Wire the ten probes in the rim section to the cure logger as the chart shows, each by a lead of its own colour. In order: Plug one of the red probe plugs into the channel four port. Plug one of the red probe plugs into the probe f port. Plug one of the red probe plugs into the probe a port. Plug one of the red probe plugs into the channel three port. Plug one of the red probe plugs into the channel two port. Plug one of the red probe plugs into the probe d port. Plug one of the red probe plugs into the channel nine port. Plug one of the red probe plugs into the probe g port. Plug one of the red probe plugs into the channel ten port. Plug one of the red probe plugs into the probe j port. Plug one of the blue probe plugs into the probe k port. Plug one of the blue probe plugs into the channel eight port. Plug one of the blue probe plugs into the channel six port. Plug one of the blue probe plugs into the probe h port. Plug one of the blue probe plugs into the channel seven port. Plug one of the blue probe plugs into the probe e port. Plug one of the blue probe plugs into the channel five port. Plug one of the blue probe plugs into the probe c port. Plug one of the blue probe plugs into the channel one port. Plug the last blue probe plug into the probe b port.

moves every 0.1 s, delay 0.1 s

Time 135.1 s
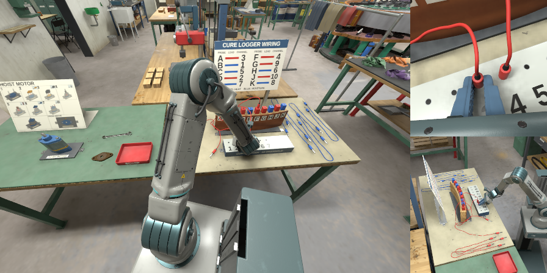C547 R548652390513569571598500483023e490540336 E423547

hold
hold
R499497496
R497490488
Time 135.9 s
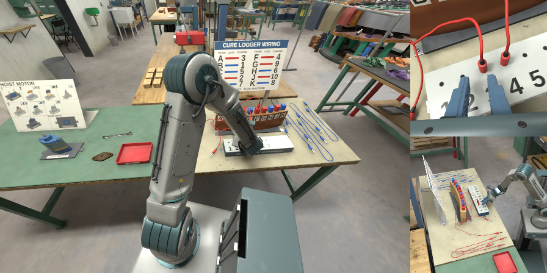C547 R543645382503574567599508486023e490532326 E423547

R483493488489494513500
R481495490486495512500
R479496492484497510503
R478498493483499507500
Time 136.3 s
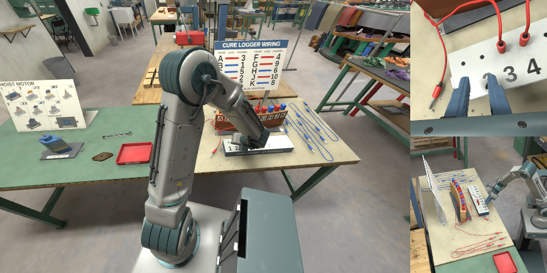C547 R536643377485584552597523490026e487530323 E423547

R478499495482501505500
R478500497482502504500
R478501498482503503500
R478501498482504502500
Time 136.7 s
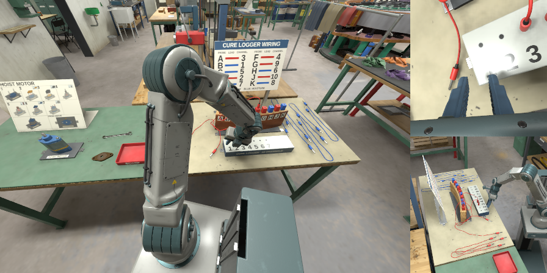C547 R526643375481594529595525481026e479530325 E423547

R479501499482505502503
R479502499482505502500
R480503500482506502500
R480504500482507502500
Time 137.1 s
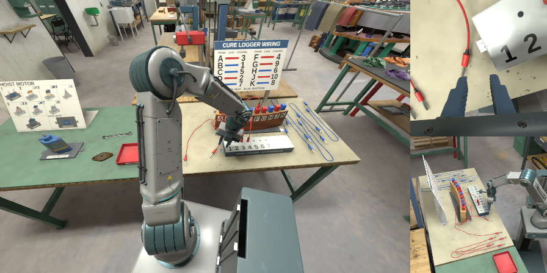C547 R518643374480598505592521468029e470534332 E423547

R481506501482507502500
R482508502483507501500
R485510504483507501500
R488512506483507502500
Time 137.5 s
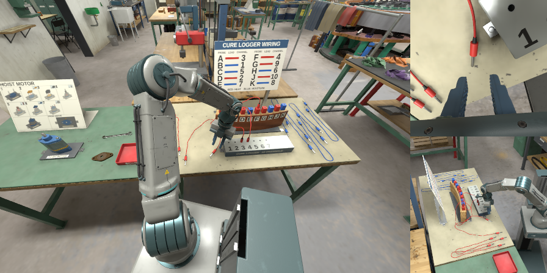C547 R510646375478596482588512454029e464543342 E423547

R493514507484508502500
R498514507485508502500
R501513507488507502500
R503512507491505501500
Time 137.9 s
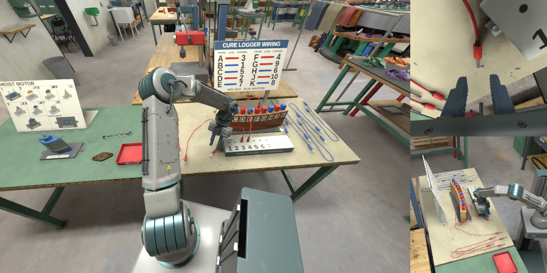C547 R509652378472589464582502443029e465555353 E423547

R504509505495503501500
R502504502
hold
hold
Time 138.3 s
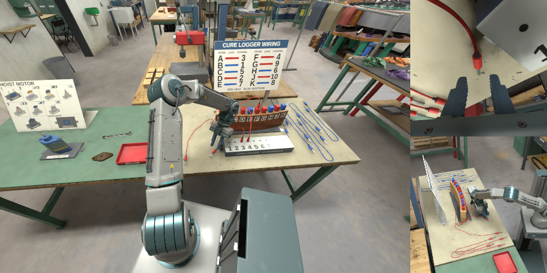C547 R509654380470587461580500441029e467559356 E423547

hold
R500504501502500498500
R500508500504501496500
R500510500505501496500
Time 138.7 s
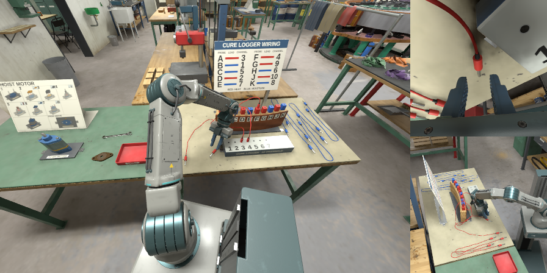C547 R509656380473589463580500440029e466558355 E423547

R500512500506501496500
R500513500505501496500
R500513500504501497500
R500512500e496505504
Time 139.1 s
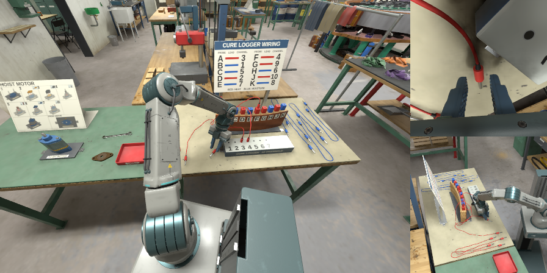C547 R509661380477593470579500439029e464558355 E423547

R501510500
R500506500
hold
hold
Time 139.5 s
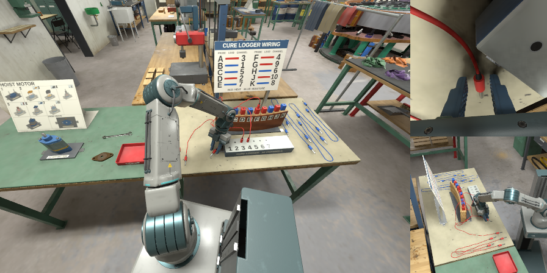C547 R509664380477593471579501439029e463560356 E423547

R500500500500500499472
hold
hold
hold
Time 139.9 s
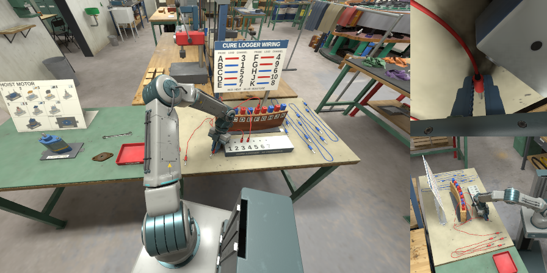C547 R510664380478593471579500439013e463560356 E423547

hold
hold
R499488498501500499500
R497478497502501497500
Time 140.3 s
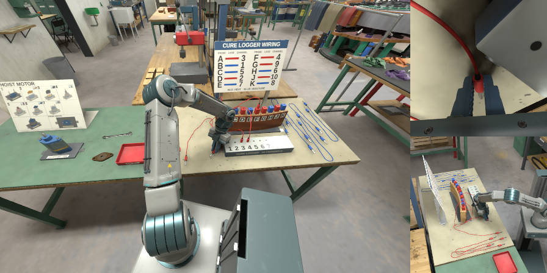C547 R509663379478593471579500439013e462559355 E423547

R497474496506502492500
R498476496508503487500
R499476497509503484500
R501476498510503483500
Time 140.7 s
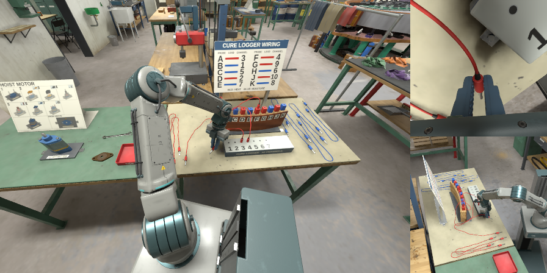C547 R509652378493598482576494435013e453548345 E423547

R504476498510502482500
R508476498510501482500
R511477499509500482500
R514478500509499482500e474495478
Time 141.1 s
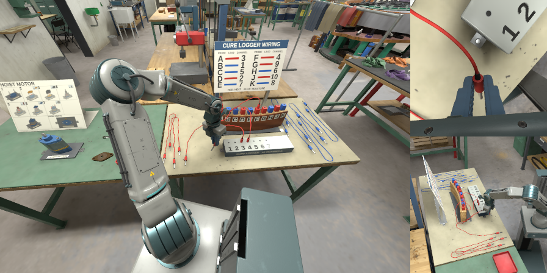C547 R512642378518598497572484432013e442540332 E423547

R518480501509497482500e476498481
R520482501510495483500e482498484
R523485502510494483500e489496486
R525487502510493484500e497493488
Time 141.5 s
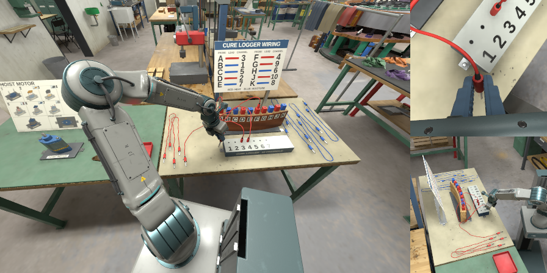C547 R520635378541590512571476434013e435538325 E423547

R526489503510491485500e508489489
R527491504510490486500e522483487
R525495506511488490500e544474483
R522498507511486494500
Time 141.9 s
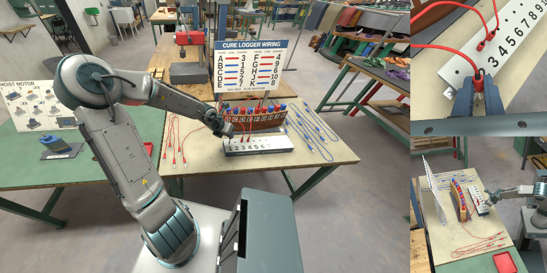C547 R531631380554578532576472441013e444531319 E423547

R517500506510488497500
R510501506509490499500
R506501506508490501500e548489483
R506501506507490502500e540494487
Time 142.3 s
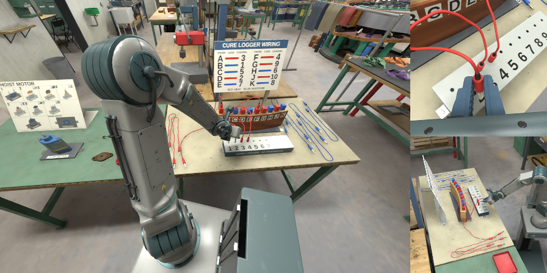C547 R537632383550571550583476450013e469523311 E423547

R504503506507490503500e536497491
R504504507508490503500e531500495
R503505507509489504500e529503500
R502508507510487505500
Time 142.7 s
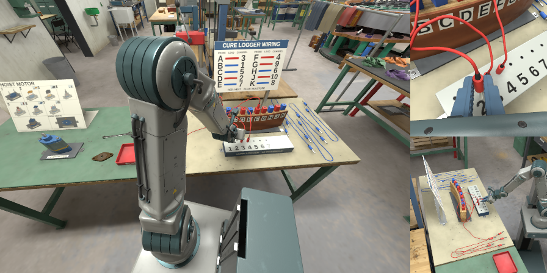C547 R539633385539566564591485461013e482523309 E423547

R501509507511485506500
R501510508512486506500
R500510508511488506500e532513512
R499512508508491505500
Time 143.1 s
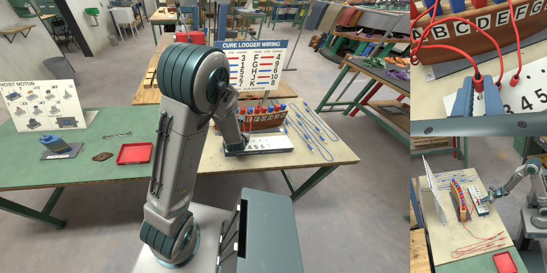C547 R539637389520557580597497478013e496527313 E423547

R500511507504494503500
R499507504
hold
hold
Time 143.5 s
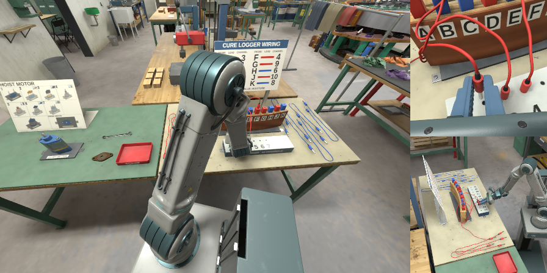C547 R539640391514554583599500483013e500530317 E423547

R501500500
hold
R501503499503500500500
R503507496506500499500
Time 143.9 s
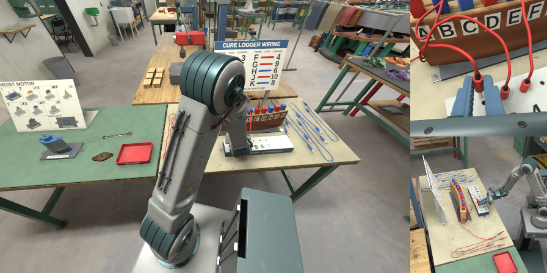C547 R539641391514553584599501483013e501531317 E423547

R504510496506500499500
R503508498
R501508499
R500510500
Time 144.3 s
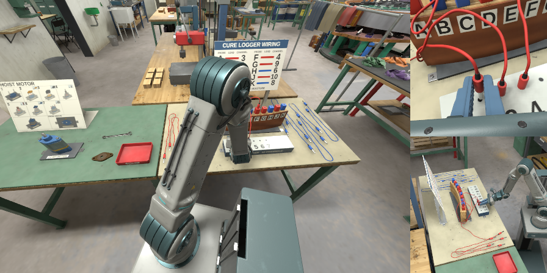C547 R540645390514549586599501483013e505534321 E423547

R500514500
R501519500500501500500
R501519500
R501522500
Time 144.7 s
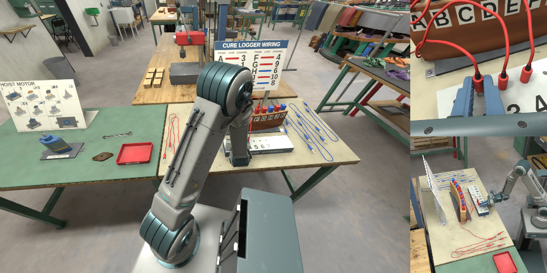C547 R540649390515546588599500483013e508539327 E423547

R501522500
hold
R501507500
R501502500
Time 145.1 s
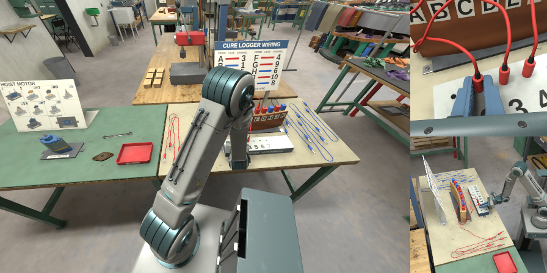C547 R540652390515545588599500484013e510541329 E423547

R501500500
R501499500
hold
hold
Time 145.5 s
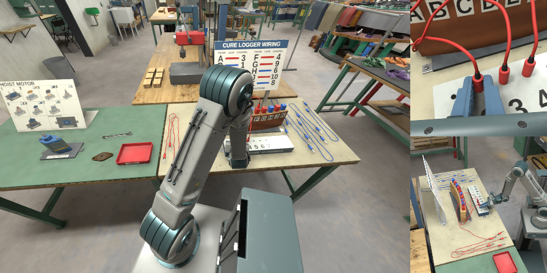C547 R540652390515548587599501483013e508540328 E423547

R501499500499500500510
hold
hold
R500500500
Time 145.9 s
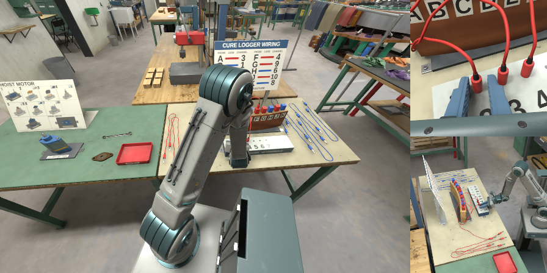C547 R540652390515548586599500483023e508540327 E423547

R499497496498500501500
R498492488495500503500
R495487482491501503500
R493486480487502502500
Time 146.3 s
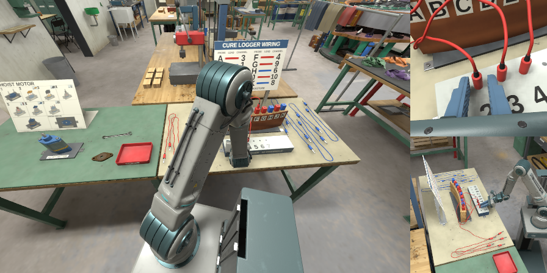C547 R539649385514555583598502482023e505535322 E423547

R491488482484503499500
R492490484483504495500
R491491487483505493500
R491492488483506492500
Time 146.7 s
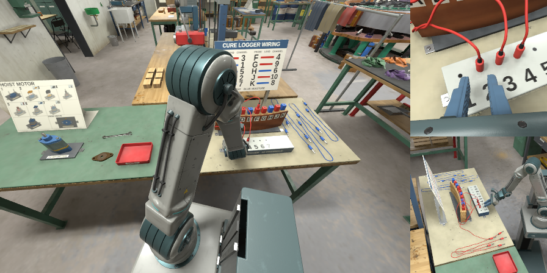C547 R535644378522571567597492477023e492525311 E423547

R491493489485505492500
R491494491488504493500
R492495493489504494500
R492496493490504495500
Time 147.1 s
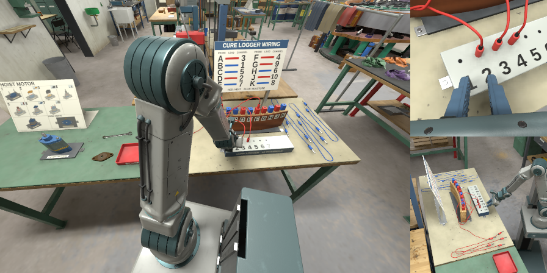C547 R532642374533580551594478474023e480522307 E423547

R491496494491504495500
R491497494492503496500
R491497495492503496500
R491497494491503496500
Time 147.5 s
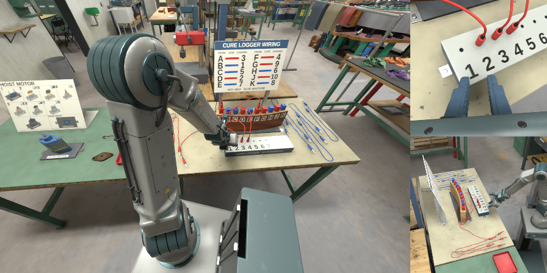C547 R528640371540583539591469472023e467522309 E423547

R485496494489503496500
R481494492486504496500e449512507
R476493490484504497500e451513504
R470493489483503499503e462510498
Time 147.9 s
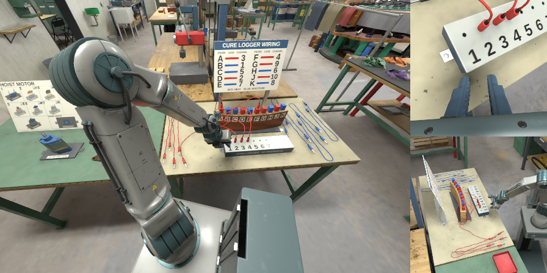C547 R520638368545587520588460475023e448526311 E423547

R468493487482502502500
R467492486481502504500
R466492486481501505500
R465493486481499506500
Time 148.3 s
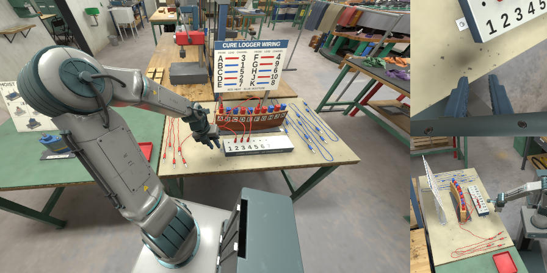C547 R506634362542591496589458483026e441527308 E423547

R464493486481498507500
R464492486482497508503
R463493487483496508500
R464495488483495508500
